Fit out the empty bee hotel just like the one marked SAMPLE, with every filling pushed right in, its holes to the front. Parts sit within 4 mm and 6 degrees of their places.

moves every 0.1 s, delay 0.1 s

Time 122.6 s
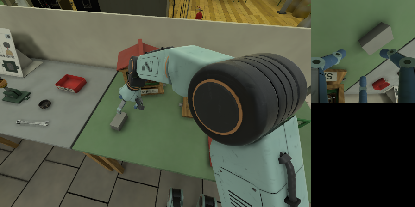C551 R464627349461592501409462485083t500450646i543525647m457525646e529532281

R493503499503460499500
R492503499503460500500
R492502499503461501500
R493501499503466501500
R495502499502473501500
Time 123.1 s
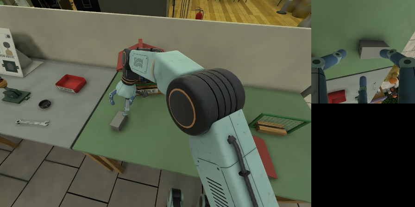C551 R460627348468593481440464428083t500450646i543525647m457525646e522544290

R497501500501481501500
R498501500501488500500
hold
R499500500500499500500
hold
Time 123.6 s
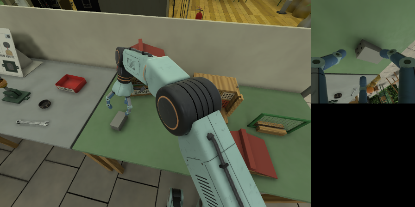C551 R458628347477593472473467410083t500450646i543525647m457525646e518551292

hold
Rt500510500i501501500
Rt500518500
Rt500518500
Rt500513500
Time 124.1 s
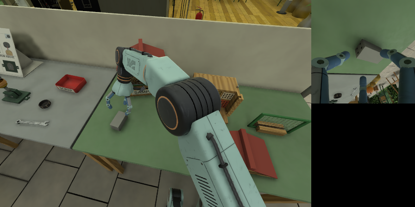C551 R458628348476593472473466410076t500462647i543525647m457525646e518551293

hold
hold
hold
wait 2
R500511497
R500523495
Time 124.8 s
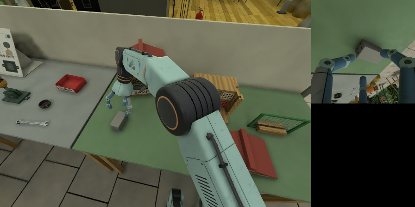C551 R458628348476593472473466410070t500472647i544525647m457525646e518551293

R499525497
R500521500
R500512500
R500503500
hold
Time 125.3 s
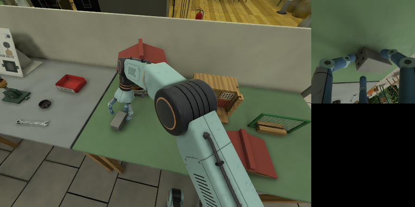C551 R458639346476593472473466410070t500472647i544525647m457525646e517554294

hold
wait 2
R500503500t500512500i490494500m510494500
R500507500
R500507500t500513500i490494500m510494500
R500505500t500506500i489494500m510494500
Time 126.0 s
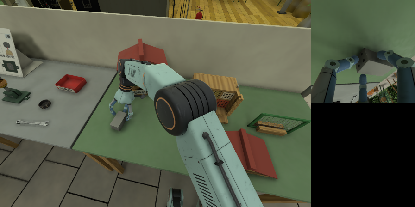C551 R458640346476593472473466410051t500482647i536521647m465520646e517554294

Rt500505500i489494500m510494500
Rt500504500i489494500m501500500
Rt500505498i493496498m507497498
R500501501t500514492i481489491m520490492
Rt500519488i475486487m529485487
